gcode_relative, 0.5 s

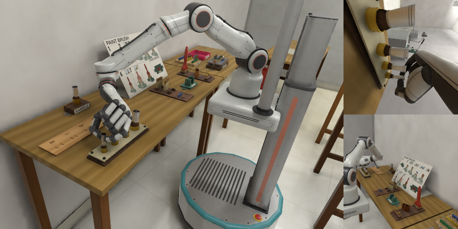R 371 704 73, -3 84 -54, -100 1 7, 1, tips 23 50 153, 26 82 156, 9 64 89, -15 61 80, -31 59 72. Base. Camera -83 1166 535, 36 -79 -49, -89 -45 8

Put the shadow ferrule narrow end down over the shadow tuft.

G91 G1 X0.3 Y-11.9 Z21.3 A-2.3 B-0.5 C0.0 S12.8
M100 (thumb) -0.2 -11.8 2.3
M100 (index) -2.2 13.2 0.4
M100 (middle) 0.0 -2.0 6.1
M100 (ring) 0.4 -3.5 4.4
M100 (little) -0.7 0.1 3.0
